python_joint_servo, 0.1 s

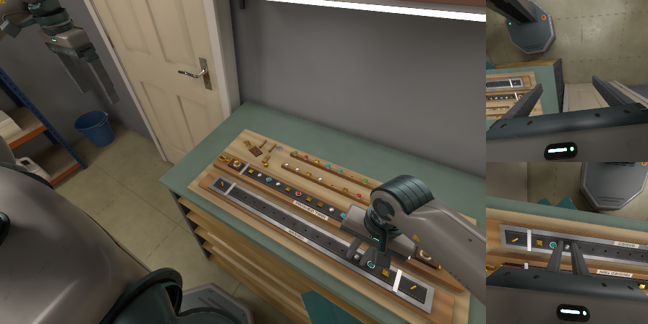R joints 72 74 -82 131 -100 86 -119, 426 -378 47, 0 0 -100, 7 100 0, 21. L joints 119 73 -84 124 -63 112 -123, 401 397 334, 0 0 -100, 0 100 0, 128. Torso joints 710. Base. Camera 118 -285 666, 54 39 -74, 51 -86 -8
right.servo_j([1.264, 1.291, -1.434, 2.287, -1.739, 1.506, -2.071])
right.gripper.move(0.021)
left.servo_j([2.070, 1.269, -1.465, 2.163, -1.095, 1.953, -2.147])
left.gripper.move(0.128)
torso.move(0.710)
base.move(0.000, 0.000, 0.000)

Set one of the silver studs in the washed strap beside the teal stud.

right.servo_j([1.266, 1.291, -1.432, 2.288, -1.736, 1.509, -2.071])
right.gripper.move(0.028)
